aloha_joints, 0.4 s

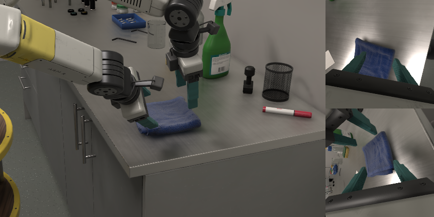R joints 54 45 62 114 -1 18 -12, 641 -60 998, 39 68 -62, 18 -72 -67, 73. L joints -32 56 -22 55 -14 75 35, 744 3 1013, 12 36 -93, 24 -92 -32, 74. Camera 552 -1176 1526, 10 90 -43, 99 -10 3
[-0.567, 0.970, -0.381, 0.960, -0.237, 1.306, 0.615, 0.67, 0.946, 0.787, 1.091, 1.995, -0.012, 0.322, -0.204, 0.67]

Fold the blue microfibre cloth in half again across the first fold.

[-0.488, 0.658, -0.348, 1.307, -0.182, 1.109, 0.519, 0.94, 1.036, 0.707, 1.182, 2.007, 0.030, 0.400, -0.192, 0.93]
